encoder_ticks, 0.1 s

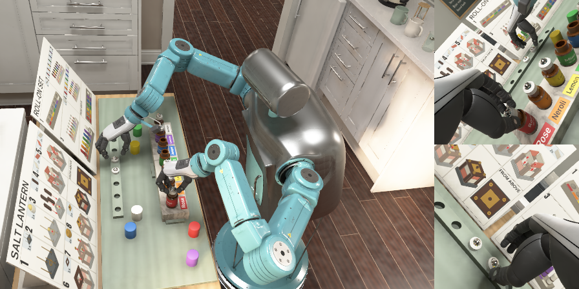R joints 125 24 -98 94 69 -68 66, 645 -52 64, 7 1 -100, 98 18 7, 39, tips 15 20 125, 21 74 126, 4 74 126. L joints 117 55 -69 132 79 -85 57, 486 161 118, 7 -3 -100, -93 35 -7, 15, tips 16 -31 124, 22 -59 125, 3 -62 125. Torso joints 135. Base. Camera 641 880 996, -25 -69 -68, -97 22 13
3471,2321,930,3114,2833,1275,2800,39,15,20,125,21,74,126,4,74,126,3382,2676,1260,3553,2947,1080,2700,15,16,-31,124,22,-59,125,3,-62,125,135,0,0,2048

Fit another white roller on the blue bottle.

3450,2323,921,3124,2806,1285,2817,26,15,27,125,21,68,126,4,68,126,3376,2678,1258,3558,2940,1083,2702,2,16,-31,124,22,-60,125,3,-62,125,135,0,0,2048
